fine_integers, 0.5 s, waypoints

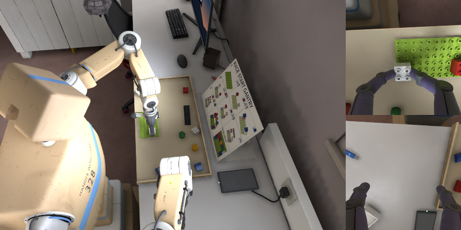R 390 -123 153, 0 0 -100, 0 100 0, 126, tips 0 -74 146, 0 74 147. L 314 291 50, -1 0 -100, 1 100 0, 25, tips 0 20 145, 0 -21 145. Base. Camera 333 -419 1110, 7 59 -80, 99 -12 -1
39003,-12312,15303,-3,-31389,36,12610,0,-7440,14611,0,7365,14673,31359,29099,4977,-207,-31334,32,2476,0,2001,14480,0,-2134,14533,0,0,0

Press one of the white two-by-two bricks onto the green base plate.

38998,-12328,15301,-4,-31402,28,12610,0,-7436,14613,0,7360,14675,31428,28990,4879,-252,-31315,35,980,0,-632,13196,0,1659,12543,3,-2,0
